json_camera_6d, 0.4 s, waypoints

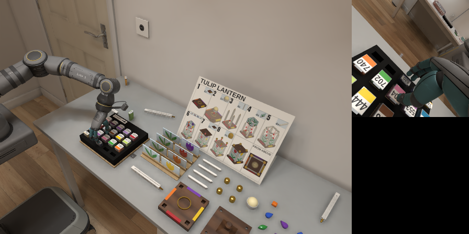R -308 77 1033, 2 70 71, -60 58 -56, 42, tips 12 17 104, 19 71 106, 4 71 107. Base. Camera 1627, 5 -76 -65
{"arm": {"position": [-0.308, 0.077, 1.033], "rotation": [0.802, 0.414, -0.431, -0.597, 0.577, -0.557], "gripper": 0.042, "thumb": [0.012, 0.017, 0.104], "index": [0.019, 0.071, 0.106], "middle": [0.004, 0.071, 0.107]}, "base": [0.000, 0.000, 0.000]}

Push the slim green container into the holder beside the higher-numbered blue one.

{"arm": {"position": [-0.277, 0.016, 1.069], "rotation": [0.994, 0.099, -0.054, -0.107, 0.671, -0.734], "gripper": 0.035, "thumb": [0.012, 0.016, 0.104], "index": [0.018, 0.064, 0.105], "middle": [0.004, 0.064, 0.105]}, "base": [0.000, 0.000, 0.000]}
